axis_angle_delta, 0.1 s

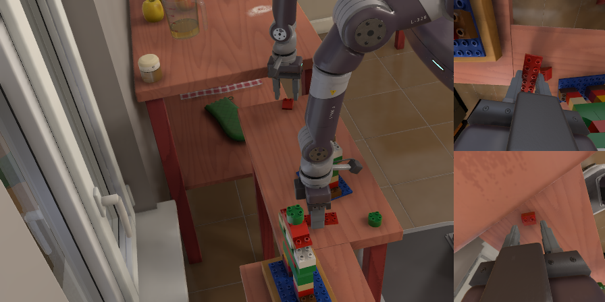R 391 -339 810, 0 0 -100, -92 39 0, 45. L 441 161 820, 1 0 -100, -12 -99 0, 30. Base. Camera 656 958 1759, -3 -75 -65, -98 15 -12

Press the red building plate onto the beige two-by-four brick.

right position: 0.0 0.0 0.0
left position: -0.5 -1.3 3.2; rotation: -0.02 0.03 -1.00 9.3; gripper: 0.1
base: 0.0 0.0 0.0
